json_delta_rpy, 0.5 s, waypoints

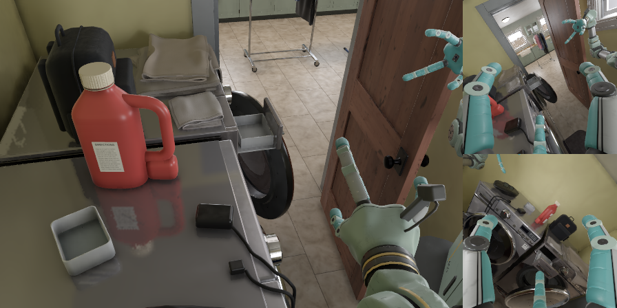R 281 -387 1542, 55 83 -7, 82 -53 21, 142, tips 0 -82 147, 71 41 147, -71 41 147. L 274 174 1576, 43 -90 -10, -89 -44 10, 138, tips 0 78 148, 66 -38 148, -66 -38 148. Camera 220 620 1963, 43 -64 -63, -83 -55 0

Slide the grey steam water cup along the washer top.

{"right": {"position": {"x": 0.4, "y": -0.7, "z": -0.1}}, "left": {"position": {"x": 63.7, "y": -8.6, "z": -3.6}, "rotation": {"roll": 4.0, "pitch": 15.7, "yaw": 29.0}, "grip": 0.88, "thumb": {"thumb_x": 0.0, "thumb_y": -9.2, "thumb_z": -1.6}, "index": {"index_x": -6.4, "index_y": 3.7, "index_z": -1.8}, "middle": {"middle_x": 6.2, "middle_y": 3.7, "middle_z": -1.8}}}
